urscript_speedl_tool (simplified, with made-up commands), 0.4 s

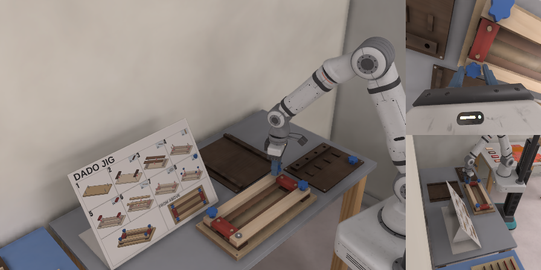R 230 992 1279, 0 100 0, -38 0 -92, 44. Base. Camera 1922, -2 55 84, 100 4 0

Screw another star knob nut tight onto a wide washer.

speedl(in_tool([-0.001, 0.000, 0.001, -0.01, -0.01, -2.09]), a=5)
rq_move(154)
set_base([0.000, 0.000, 0.000])
